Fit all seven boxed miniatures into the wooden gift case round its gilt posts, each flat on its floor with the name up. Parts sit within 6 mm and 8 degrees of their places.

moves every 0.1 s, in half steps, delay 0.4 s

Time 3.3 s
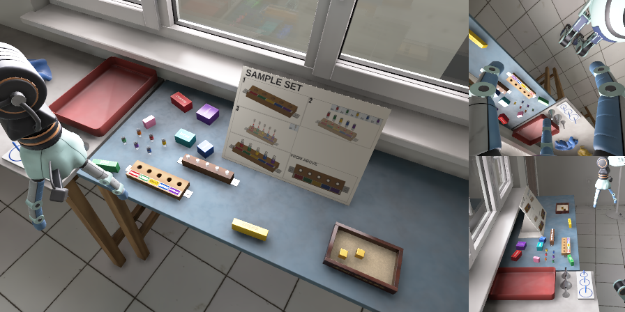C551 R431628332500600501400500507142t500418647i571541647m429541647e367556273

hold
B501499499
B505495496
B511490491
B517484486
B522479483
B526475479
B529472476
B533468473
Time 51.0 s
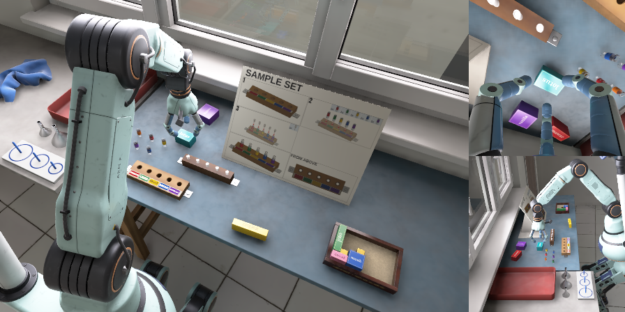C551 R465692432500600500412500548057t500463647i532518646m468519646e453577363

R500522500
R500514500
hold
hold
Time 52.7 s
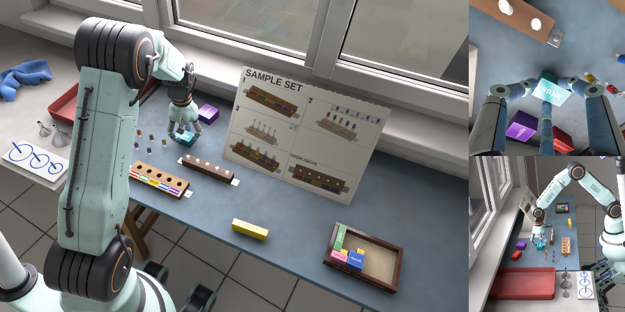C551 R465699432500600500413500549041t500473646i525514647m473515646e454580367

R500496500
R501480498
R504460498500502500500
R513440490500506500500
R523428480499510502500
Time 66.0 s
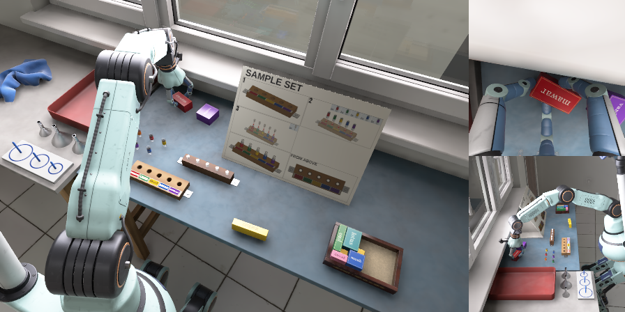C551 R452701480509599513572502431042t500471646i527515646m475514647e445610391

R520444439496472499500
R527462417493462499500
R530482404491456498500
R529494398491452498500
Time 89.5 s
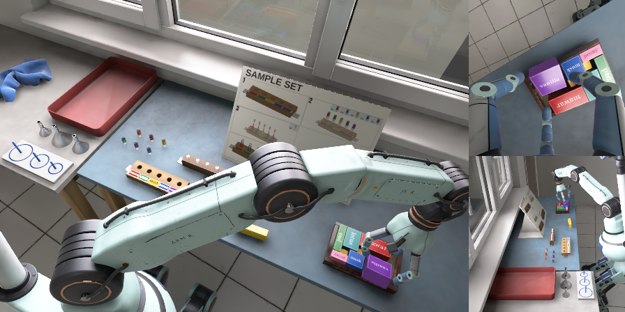C551 R596689322483596477490522597082t500451647i542524647m458524647e522614325

hold
R500500500
hold
hold
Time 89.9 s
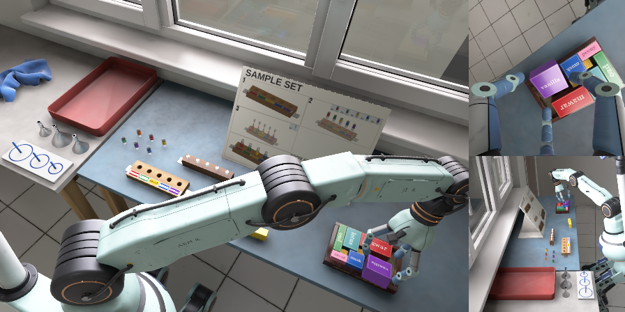C551 R597689322478593470496529595082t500451647i542524647m458524647e525621326

hold
R498512493507502501500
R497524488512504501500
R494526488510502500500
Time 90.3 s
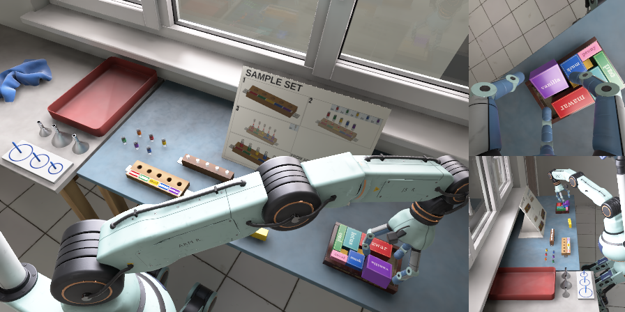C551 R597689322478593470496530595082t500451647i542524647m458524647e525622327

R495522493507502501500
R492518497
R494516498
R497508500
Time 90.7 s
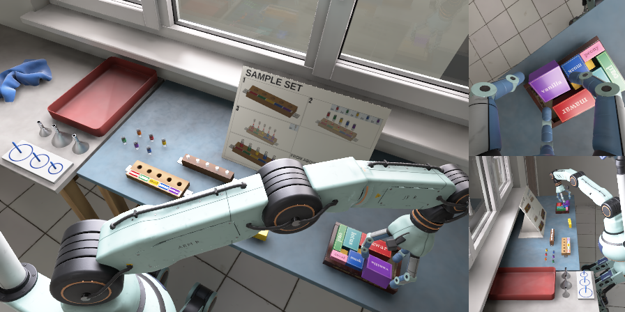C551 R596693321477594476497524597082t500451647i542524647m458524647e525621324

hold
Rt500505500i496498500m504498500
hold
Rt500505500i496498500m504498500
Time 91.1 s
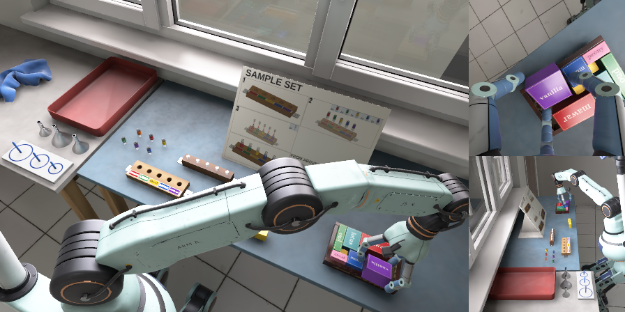C551 R595696320476595477498523597081t500451647i542524647m458524647e525620324

Rt500506500i495498500m505498500
Rt500506500m505497500
Rt500506500i495498500m501500500
Rt500501500i495498500
R500502500t500500499
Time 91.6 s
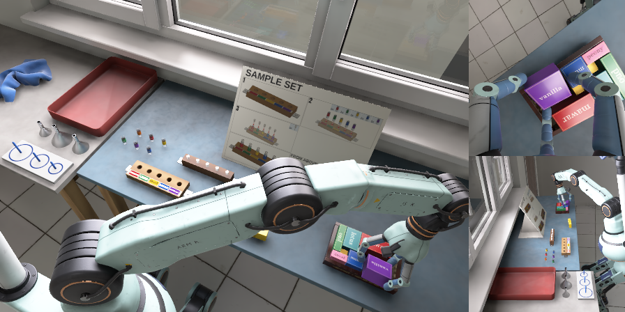C551 R595696320476595478498522597075t500456647i541523647m461522647e525620324

hold
Ri495498500
hold
Ri495498500
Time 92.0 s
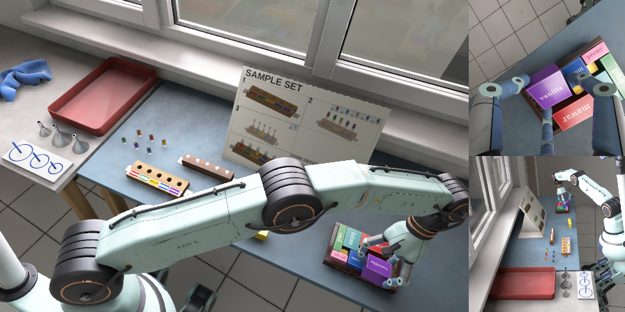C551 R595696320476595478498522597070t500460647i538522647m462523647e525620324

Ri495498500
hold
Ri495498500
hold
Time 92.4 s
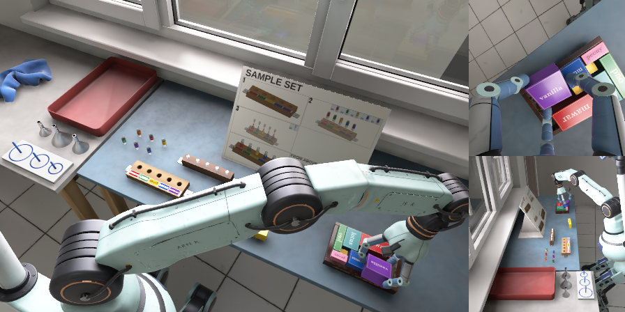C551 R595696320476595478498522597069t500459647i537521647m462523647e525620324

Rt500503500i495498499m505497499
Rt500506499i492496498m508495498
hold
hold
